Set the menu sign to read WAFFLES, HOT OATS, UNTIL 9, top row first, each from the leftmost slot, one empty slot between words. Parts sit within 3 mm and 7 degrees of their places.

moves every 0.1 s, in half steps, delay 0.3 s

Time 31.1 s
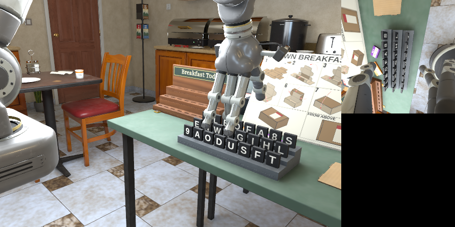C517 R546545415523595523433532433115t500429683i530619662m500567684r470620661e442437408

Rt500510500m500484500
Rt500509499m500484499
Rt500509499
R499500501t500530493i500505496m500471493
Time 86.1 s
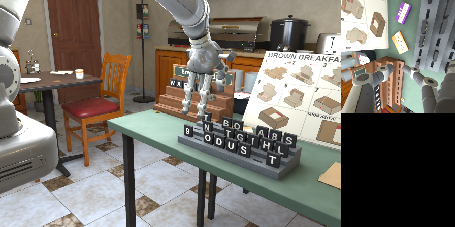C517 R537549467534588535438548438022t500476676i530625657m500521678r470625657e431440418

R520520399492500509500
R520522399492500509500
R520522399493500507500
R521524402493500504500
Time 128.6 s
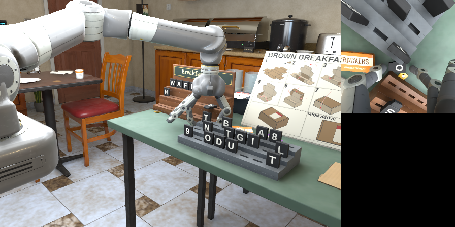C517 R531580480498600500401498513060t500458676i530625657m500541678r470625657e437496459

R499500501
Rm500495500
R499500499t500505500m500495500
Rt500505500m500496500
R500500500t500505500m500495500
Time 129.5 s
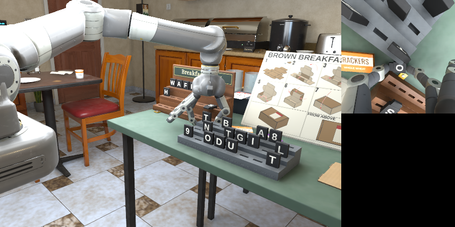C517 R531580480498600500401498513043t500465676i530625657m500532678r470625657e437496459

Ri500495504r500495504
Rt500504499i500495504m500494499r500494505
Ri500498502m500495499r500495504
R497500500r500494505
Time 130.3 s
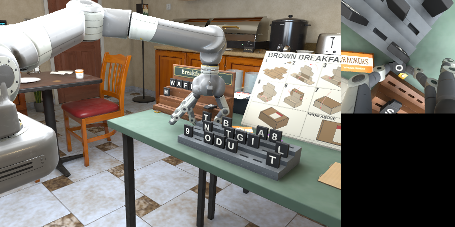C517 R530580481497600500401497513040t500467676i530615665m500530678r470618663e437495459

R468502503
R462500503
R456500506i500500499r500498501
R454500506
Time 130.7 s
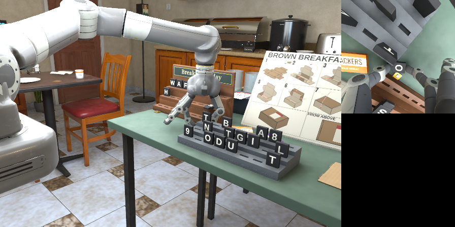C517 R525580481498600500401498514039t500467676i530617664m500529678r470614666e433494460

R452502505r500497502
R452502499i500503498r500497502
R452502493
R453502486
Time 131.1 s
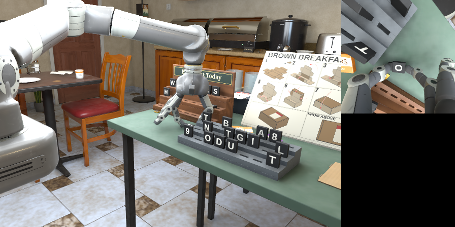C517 R517579482498600501401498514038t500467675i530614666m500528678r470613666e423492461

R457502482
R464502477
R469502477
R480502484e484500499
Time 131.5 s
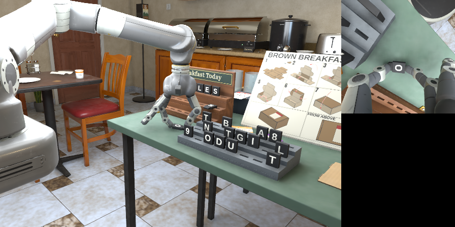C517 R505579480498600501401498513038t500467675i530616665m500528678r470611668e413490460

R491502492
hold
hold
hold
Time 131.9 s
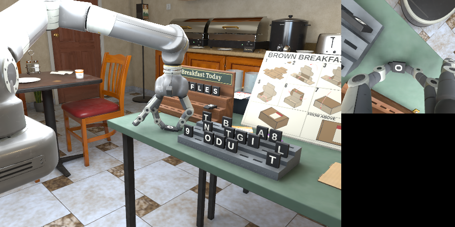C517 R499579476498600501401498513037t500467675i530616664m500528678r470611668e406488459

Rt500502500i500501499m500498500r500501499
Rt500498500i500504496m500503500r500506495
Rt500493500i500505496m500508500r500512491
Rt500492500i500506495m500510500r500512491
Rt500492500
Ri500505496r500504496
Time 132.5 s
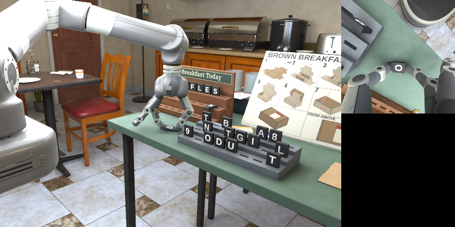C517 R499579476498600500401498513038t500467675i530615665m500529678r470612667e406488459

Rt500498500i500505496r500502498
Ri500505496
Ri500503497
R500498500
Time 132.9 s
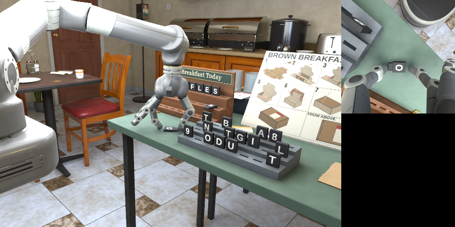C517 R499580476497600500401497513055t500460675i530619662m500538678r470623658e406489459

R500496500
R500494500
R500490500
R501480499
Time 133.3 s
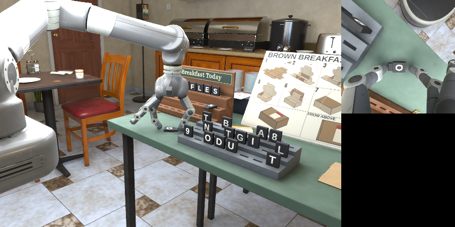C517 R499580476497600500401497514056t500459675i530624658m500538678r470625657e406488459

R501470499e497492497
R500464500e493506502
R499464501e494504500
R500466500e498492496
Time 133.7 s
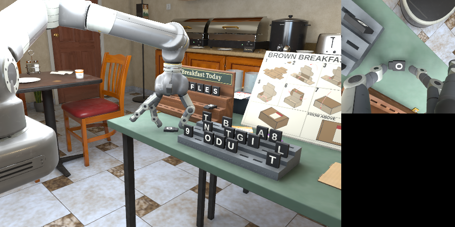C517 R499577476497600500401497514056t500459675i530624657m500538678r470625657e406487459

R501476499
R501490499
hold
R500500500
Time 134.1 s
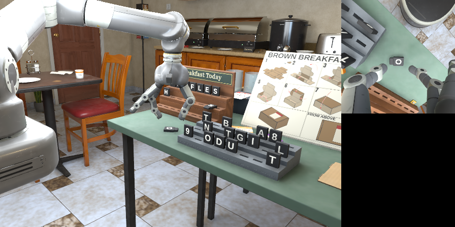C517 R499569476497600500401497514056t500459675i530624657m500539678r470625657e405487459

hold
R500498500t500508500m500492500
R499492499t500511500m500488500
R494482495t500511500m500488500
R493474490t500511500m500489500
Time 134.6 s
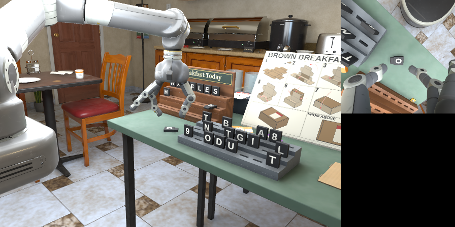C517 R499568476497600500401497513056t500459675i530624657m500538678r470625657e405486458

R501474482500498500500t500501500m500498499r500499501
R517480464500494497500t500502500i500495504m500496499r500495505
R529488454498484493500t500504500i500501500m500497500r500500501
R532492454498474490500t500504501r500501499
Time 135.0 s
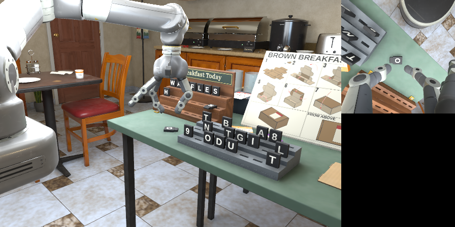C517 R498563474498600500401497513030t500471675i530625657m500525678r470625657e404483457

R531496455500468489500t500504501
R530498456501468487500t500501500i500501500m500498500r500501499
R527498462501468487500t500503499i500495505m500495499r500499501
R524498465501468487500t500501500i500499500m500500501r500504496
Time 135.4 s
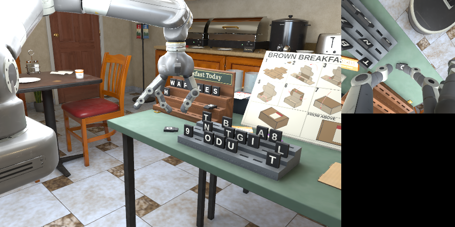C517 R505561464503600500400503498025t500474676i530624657m500522678r470623659e405479455

R524500465502468486500m500501500r500504496
R524500462504468487500i500504497
R526498464504466487500r500504496
R526498464507468487500m500501500
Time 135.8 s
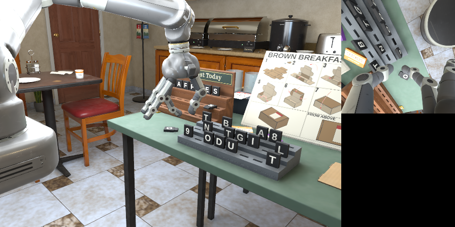C517 R511561456512599504405513473021t500476676i530621660m500520678r470622660e406473452

R527500462507468487500i500502498
R528500458507468487500r500503497
R532500454507470490500
R536502449507472493500
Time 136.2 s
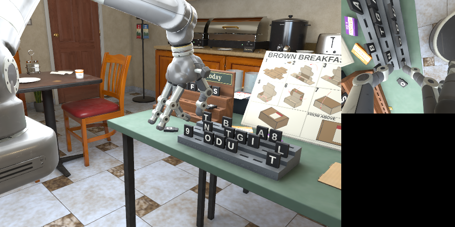C517 R516560449519598511415522452022t500476676i530624657m500521678r470622660e408466448

R532506456505480494500
R519514474503492497500r500503497
R507516490
R503510497
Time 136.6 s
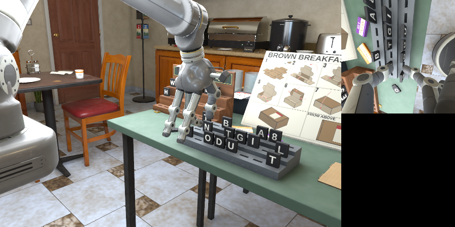C517 R524561439522595521431531435023t500476676i530625657m500522678r470621660e419455440

R501504499500500500500r500503497
R500502500
Rr500503497
Rr500503497
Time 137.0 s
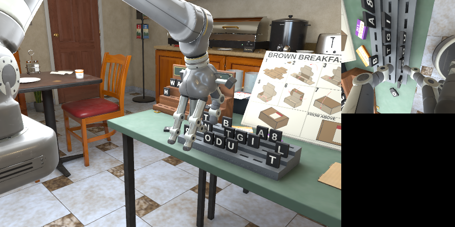C517 R526564435523595523434532433023t500476676i530625657m500522678r470620661e424454438

Rr500506494
R500508500t500506500m500496501
R500522500r500507494
R501526499m500495500
R500522500t500506500m500494500
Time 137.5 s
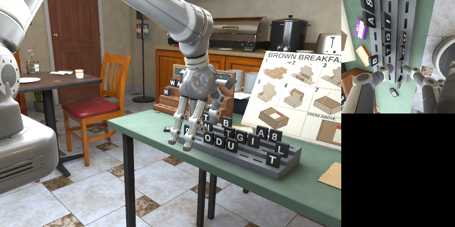C517 R526564435523595523434532433023t500476676i530625657m500522678r470618663e424455438

R500512500t500505500m500494500
R500504500t500505500m500494500
Rt500501499m500498499
Rt500503498i500497503m500495497r500499500
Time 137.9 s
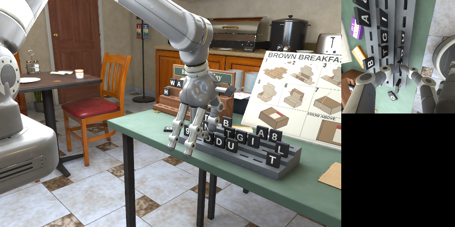C517 R526569435523595523434532433010t500482676i530625657m500516678r470623658e426457440

Ri500493506r500497503
Rt500504499m500494498r500496504
Ri500494505r500497502
R500496500i500494504r500497502
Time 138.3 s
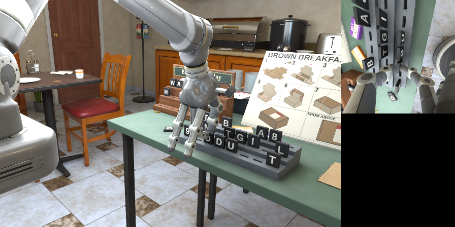C517 R526569435523595523434532433007t500484676i530624658m500514678r470622659e426457440

R500488500i500494504
R500474500
R500458500i500496502r500504497
R497444506
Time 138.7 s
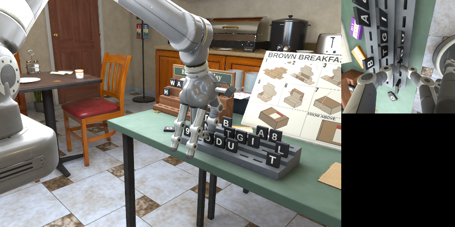C517 R526569435523595523434532433007t500484676i530615664m500514678r470614666e426457440

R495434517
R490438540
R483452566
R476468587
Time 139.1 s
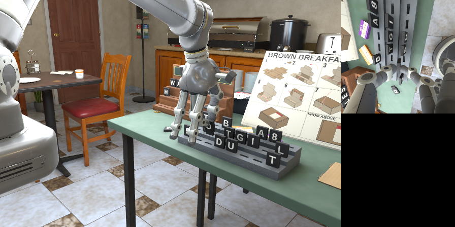C517 R526560436523595523434533433006t500485676i530611667m500514678r470614666e422453437

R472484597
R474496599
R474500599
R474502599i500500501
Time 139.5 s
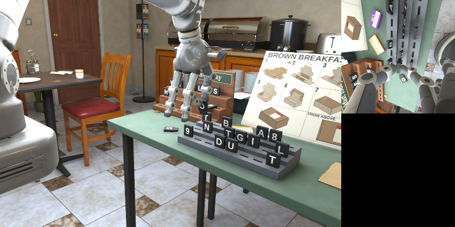C517 R522549452523595523434532433006t500485676i530610667m500514678r470615665e413453438

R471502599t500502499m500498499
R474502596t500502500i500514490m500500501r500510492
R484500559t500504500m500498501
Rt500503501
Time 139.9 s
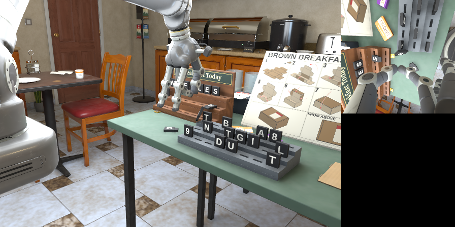C517 R516549474523595522433532433000t500487675i530611667m500509677r470615665e405461444

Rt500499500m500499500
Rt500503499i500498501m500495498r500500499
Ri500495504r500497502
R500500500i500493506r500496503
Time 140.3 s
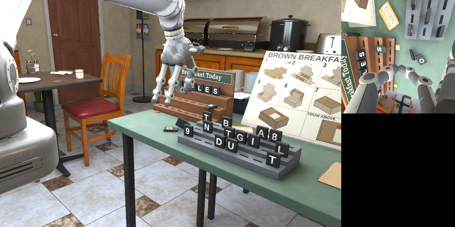C517 R513549485523595523433532433000t500489676i530624658m500509678r470622659e402465447

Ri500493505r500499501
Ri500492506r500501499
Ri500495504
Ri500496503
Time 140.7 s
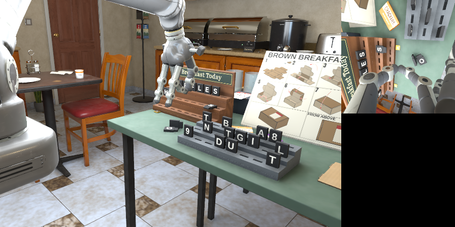C517 R513549485523595523434532433000t500489676i530619662m500508678r470615665e402465447

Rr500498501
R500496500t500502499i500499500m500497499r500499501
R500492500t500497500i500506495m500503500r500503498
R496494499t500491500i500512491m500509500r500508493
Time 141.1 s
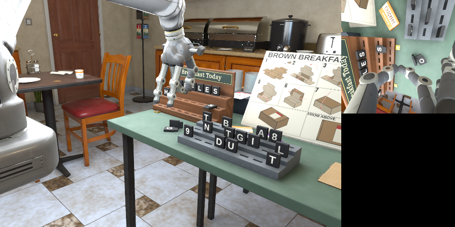C517 R513549485523595523434532433000t500489676i530612667m500508678r470616664e402465447

R484504496t500490500i500512491m500511500r500508493
R473514497496498499500i500509493
R466522498491496497500r500503497
R470524500487492493500r500505496
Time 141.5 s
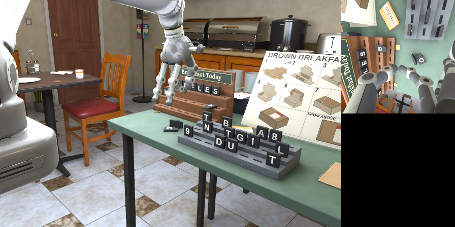C517 R512548485523595523434532433001t500486676i530616664m500511678r470619662e402465446

R477520501480488489500
R480514501473486488500r500503497
R483512501471484487500r500504496
R485512502474486484500
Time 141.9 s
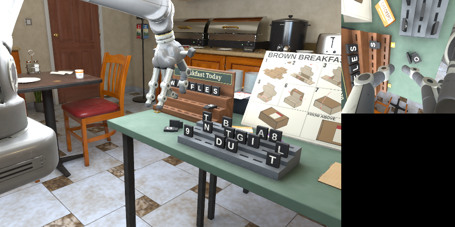C517 R505552484526595517438529427018t500479676i530625657m500520678r470620661e395467447

R486512501475488482500
R487512502475488482500
R487514502477486484500
R487514502478488482500
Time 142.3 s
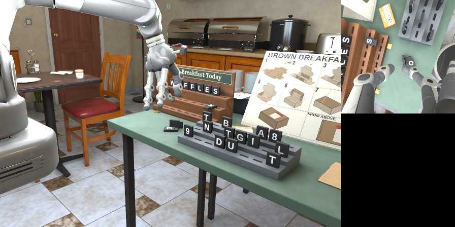C517 R502555484535594501450519416018t500478676i530625657m500520678r470620661e387475449

R486514501478490480500
R486516501479490478500
R486516501479490478500
R486520501481490479500
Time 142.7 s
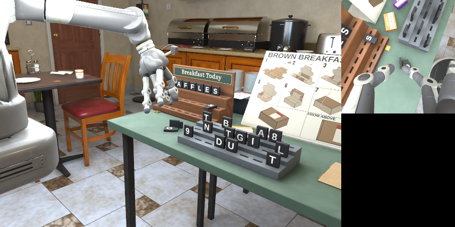C517 R499558484548587488460510409018t500478676i530625657m500520678r470621661e378485451

R486526501482490478500
R489530498488494483500
R493532499494498492500
R499528499
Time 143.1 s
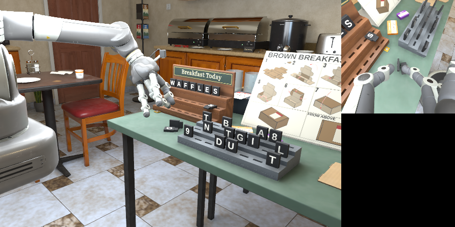C517 R496562484563575480469501405018t500478676i530625657m500520678r470621661e368499451

R499516499
R499506499
hold
hold
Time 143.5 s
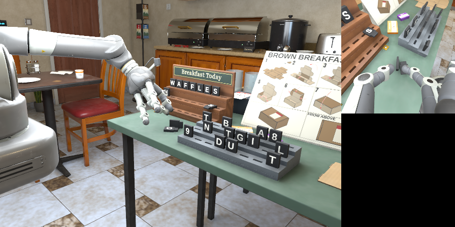C517 R495568484568570478471499404018t500478676i530625657m500520678r470621661e363509450

hold
R504508498
R508520497
R511532497500498500500
R513536495
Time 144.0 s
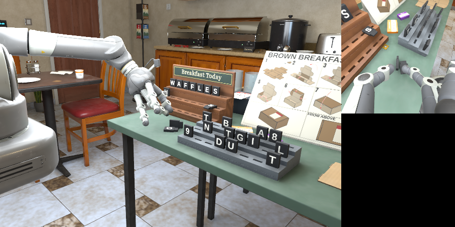C517 R495568484568570478471499404018t500478676i530625657m500520678r470621661e363510450

R513530495
R508518497
R503510500
hold
